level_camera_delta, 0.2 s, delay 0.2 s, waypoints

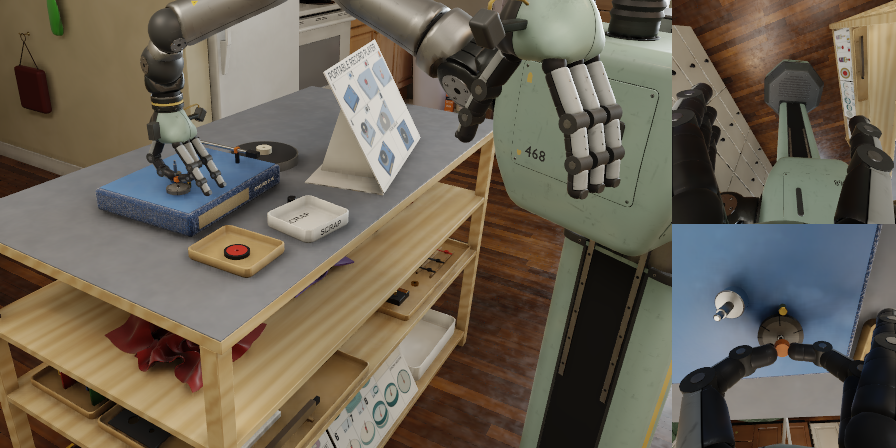R -303 491 1149, 4 100 -2, 90 -5 -44, 9, tips 0 -15 129, 23 89 140, 0 11 131, -23 89 140. L 183 193 548, 0 100 0, -58 0 82, 126, tips 0 76 145, 23 -74 147, 0 -74 147, -23 -74 147. Camera 573, 1 45 89, 100 -3 0

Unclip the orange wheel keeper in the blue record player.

R499490501500499500491t500514491i500498501m500477482r500495503 L499500500500500500500
